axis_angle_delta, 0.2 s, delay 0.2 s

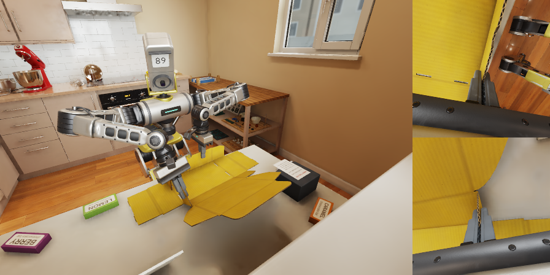R 541 -201 848, 45 11 -89, 2 -99 -11, 2. L 371 4 840, -2 0 -100, -100 5 2, 3. Base. Camera 978 -420 1309, -71 53 -45, 61 79 -3

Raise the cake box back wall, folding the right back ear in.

right position: 0.0 0.9 0.3; rotation: -0.74 -0.47 -0.48 8.9; gripper: 0.0
left position: 0.6 0.0 -0.2; rotation: 0.41 -0.91 -0.11 0.6; gripper: 0.0
base: 0.0 0.0 0.0
